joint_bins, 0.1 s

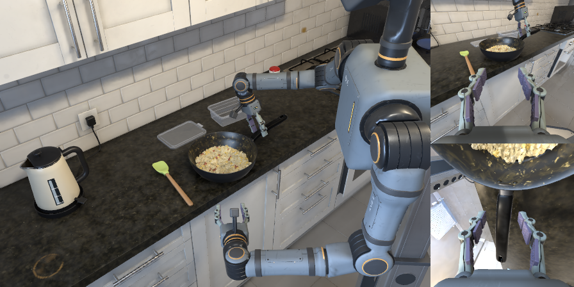R joints -2 53 85 56 -104 -42, 341 -485 97, -32 7 -94, 58 -77 -26, 62. L joints -4 4 88 86 -81 -95, 429 16 139, 14 -98 -16, -99 -14 0, 62. Torso joints 926. Camera 367 845 999, 10 -80 -59, -100 -9 -4

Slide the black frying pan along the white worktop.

128 128 128 128 128 128 150 128 128 128 128 128 128 150 128
